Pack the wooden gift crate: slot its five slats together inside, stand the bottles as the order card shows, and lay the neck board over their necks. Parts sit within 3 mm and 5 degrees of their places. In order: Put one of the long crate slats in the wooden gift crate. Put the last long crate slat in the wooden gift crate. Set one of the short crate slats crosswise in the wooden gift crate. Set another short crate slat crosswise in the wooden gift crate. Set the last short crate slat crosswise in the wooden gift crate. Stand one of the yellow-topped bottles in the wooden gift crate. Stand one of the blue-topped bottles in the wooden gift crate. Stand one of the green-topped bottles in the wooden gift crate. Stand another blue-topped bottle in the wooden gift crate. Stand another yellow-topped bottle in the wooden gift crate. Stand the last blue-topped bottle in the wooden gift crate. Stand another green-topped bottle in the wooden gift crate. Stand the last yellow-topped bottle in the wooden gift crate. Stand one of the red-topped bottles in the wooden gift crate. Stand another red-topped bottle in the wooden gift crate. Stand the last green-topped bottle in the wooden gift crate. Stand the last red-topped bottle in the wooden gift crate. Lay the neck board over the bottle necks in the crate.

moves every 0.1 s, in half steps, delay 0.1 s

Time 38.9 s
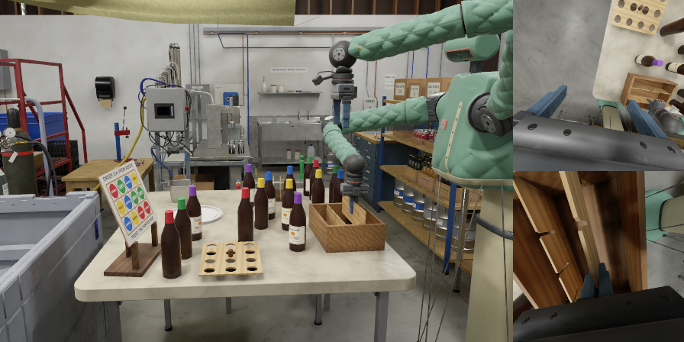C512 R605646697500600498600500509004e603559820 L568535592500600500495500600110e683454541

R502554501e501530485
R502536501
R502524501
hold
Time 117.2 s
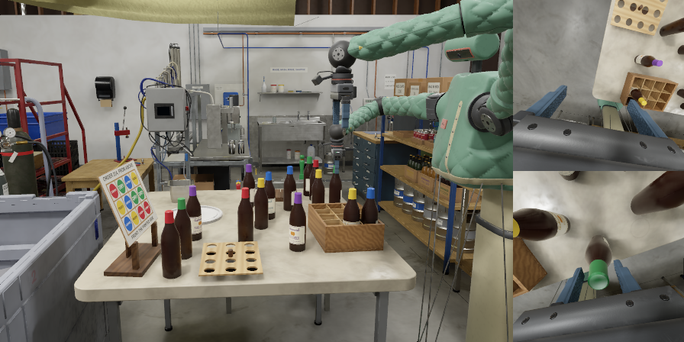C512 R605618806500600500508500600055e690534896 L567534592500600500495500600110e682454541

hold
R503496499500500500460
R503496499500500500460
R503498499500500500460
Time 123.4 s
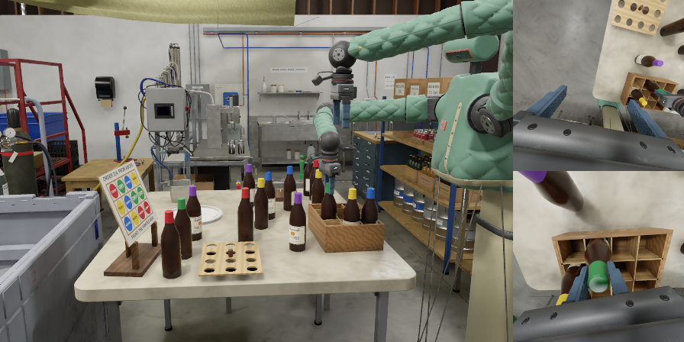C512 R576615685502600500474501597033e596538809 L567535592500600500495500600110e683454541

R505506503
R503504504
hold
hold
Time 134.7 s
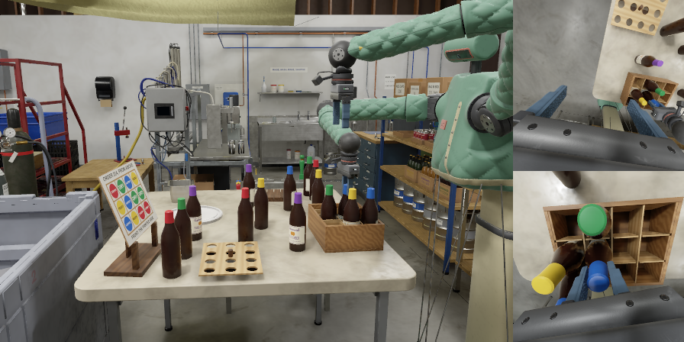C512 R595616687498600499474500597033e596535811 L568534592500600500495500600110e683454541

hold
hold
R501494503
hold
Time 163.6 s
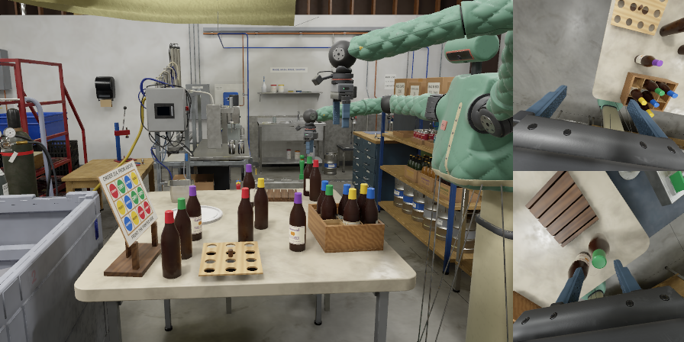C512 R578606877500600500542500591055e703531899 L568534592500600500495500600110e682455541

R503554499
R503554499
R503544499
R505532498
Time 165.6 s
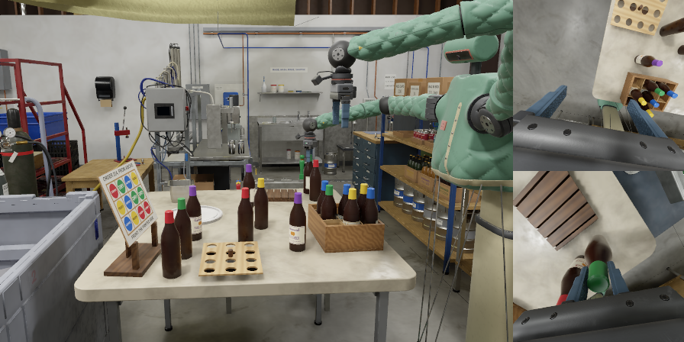C512 R578607878501600500542500591033e702532899 L567534593500600500495500600110e683455541

R504364496
R504364496
R502368492
R501368485
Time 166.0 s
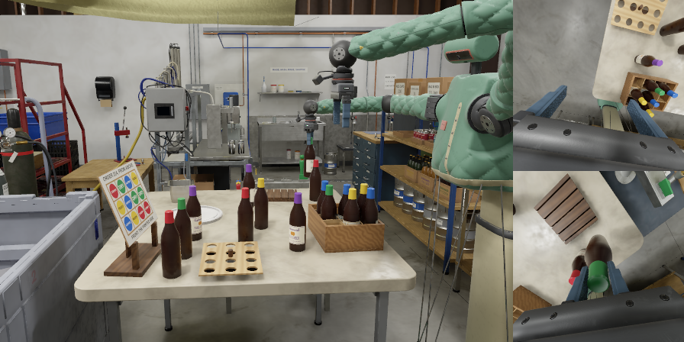C512 R579579877501600500542500591033e704530899 L568534592500600500495500600110e683455541

R503368468499498502500e474480494
R505376449499496502500e469476496 Le481494511
R507388423500494500500e462476492
R511404401500492500500
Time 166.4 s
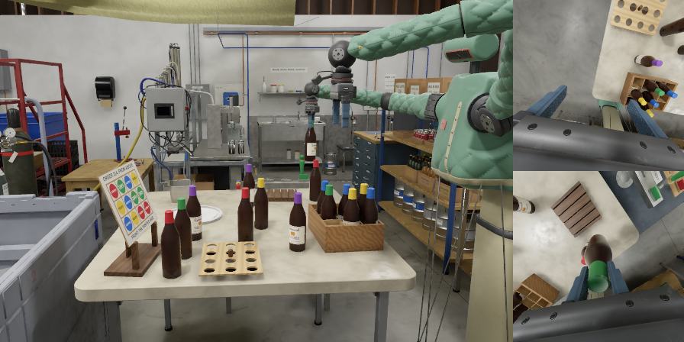C512 R579556865500600500539500592033e701526898 L567534593500600500495500600110e683455541

R512436381500490500500
R513466370500488500500
R513486366500488500500
R512498368500488500500e441476484
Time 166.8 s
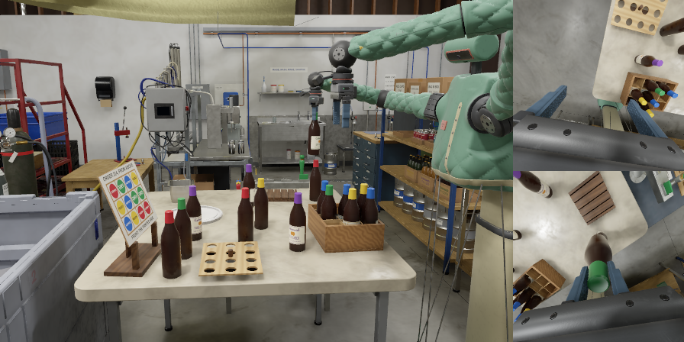C512 R582550840500600500532500595033e692523897 L568534592500600500495500600110e683455541

R513504370500488500500
R513504366500488500500
R515510367500488500500
R516514365502488501500e417476470
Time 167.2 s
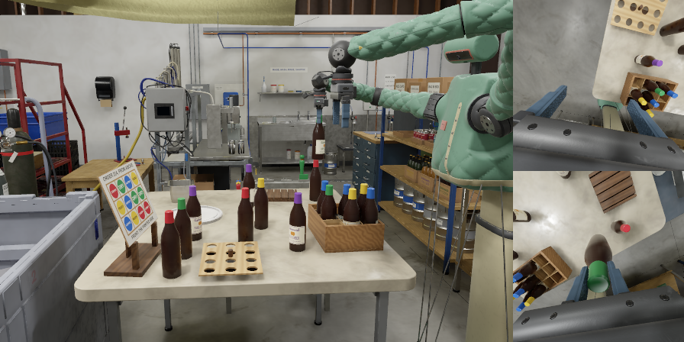C512 R584553812500600499523501597033e680519893 L567534592500600500495500600110e683455541

R514516368502488501500e410472462
R512520368500488500500e403478456
R513524370500490500500e400484450
R513526370500490500500e396484444
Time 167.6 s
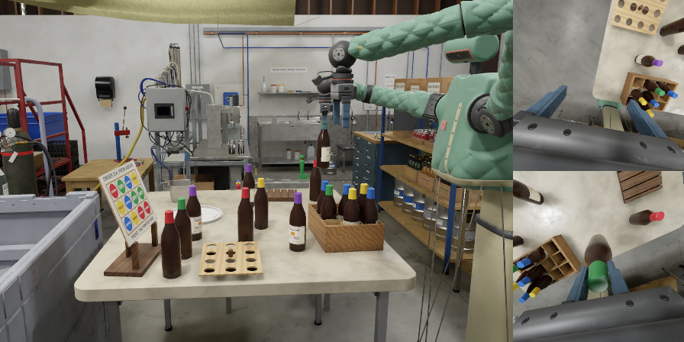C512 R586559784500600500515500599033e663514885 L567534592500600500495500600110e683455541

R513528366500488500500e390482434
R514528368500488500500e391484428
R516528369501488498500e388492420
R514526368500488500500e390490412
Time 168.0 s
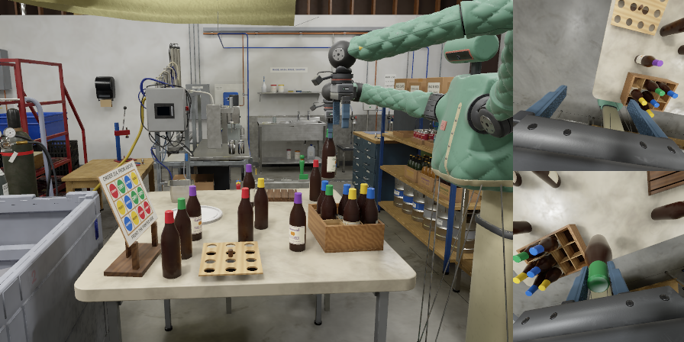C512 R589568752501600499505501600033e641511871 L567534592500600500495500600110e683455541

R514522368500488500500e391492401
R514520368502488501500e393496396
R514516368500488500500e398498387
R513512375500490500500e408500388
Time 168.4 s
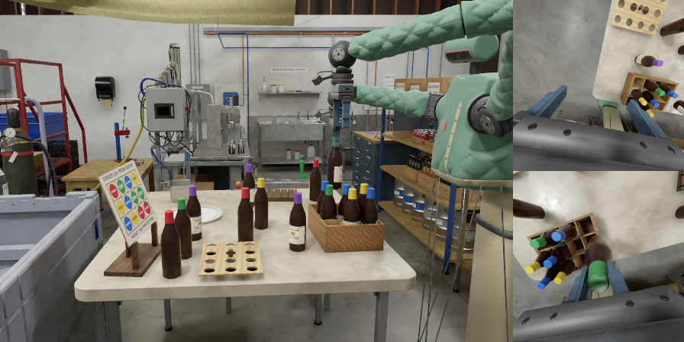C512 R591573724501600500497500600033e620509850 L567535592500600500495500600110e683455541

R512508394500490500500e425500398
R510504418500492500500e444504419
R509500446e462504441
R506498470500498500500e475506461
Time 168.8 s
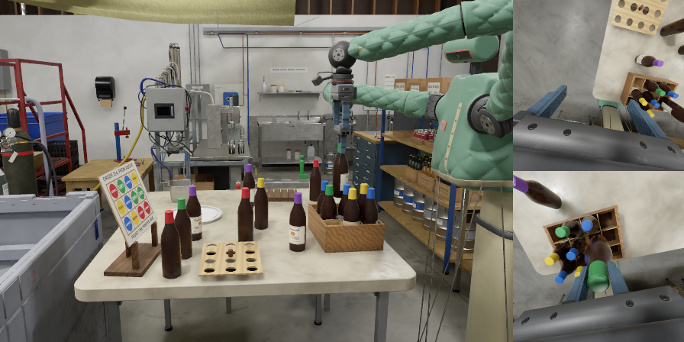C512 R593576708501600500492500600033e608508833 L567535591500600500495500600110e683455541

R504496488499498502500e486506475
Re492504485
hold
hold
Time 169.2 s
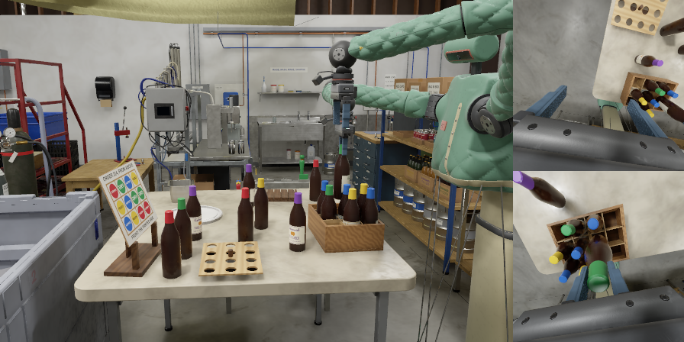C512 R593576706500600500491500600033e607508831 L568534592500600500495500600110e683454541

hold
hold
R503492504
R504492506
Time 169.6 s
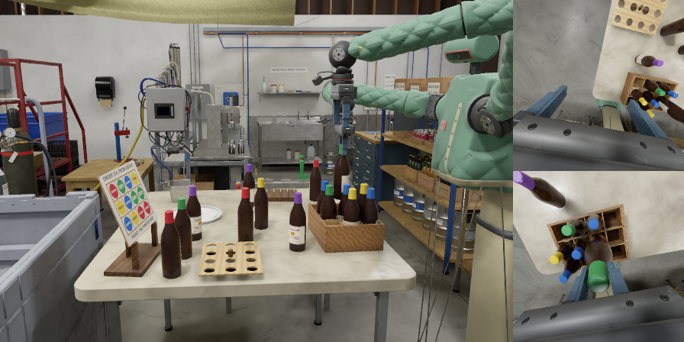C512 R593576706500600500491500600033e607508831 L567535591500600500495500600110e683455541

hold
hold
R503494504
hold
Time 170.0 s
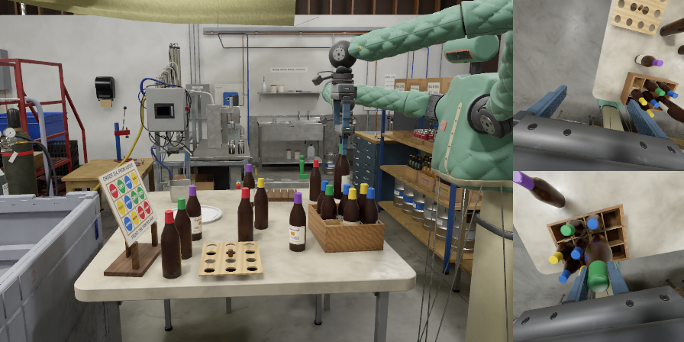C512 R593576706500600500491500600033e607509831 L568534592500600500495500600110e683455541

R504504502
R505526503
R504544504
R504550504
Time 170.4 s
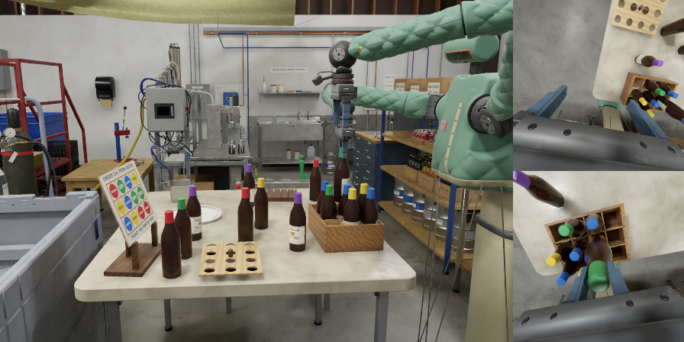C512 R593584706500600500491500600033e607512831 L568535592500600500495500600110e683455541

R503546504e490532488
R504538502501500498500e490524488
R504536502e491528491
R504548502e492534494
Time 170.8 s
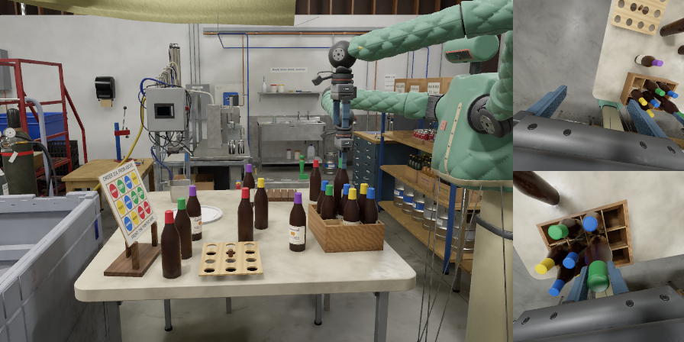C512 R593595706501600500491500600033e605518831 L567534592500600500495500600110e683454541

R503564504e491540487
R503574504e490546488 Le475508510
R503568504e491542487
R503550504e492536489
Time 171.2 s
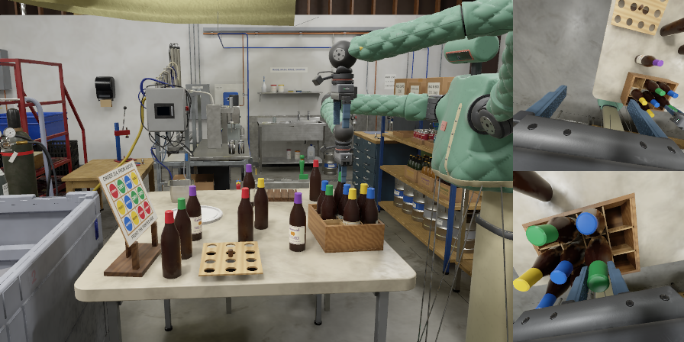C512 R593612706501600500491500600033e604527829 L567534592500600500495500600110e683455541

R504532502e494526490
R505520503e496518491
R504506502e496510491
Re496508494
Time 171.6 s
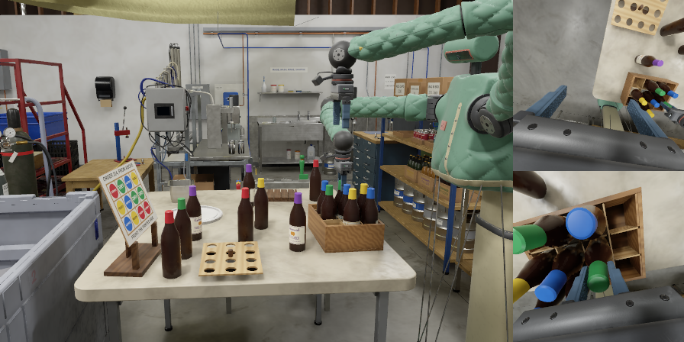C512 R594616706500600500491500600033e604530829 L568534592500600500495500600110e683455541

hold
R501502503
hold
R501494503
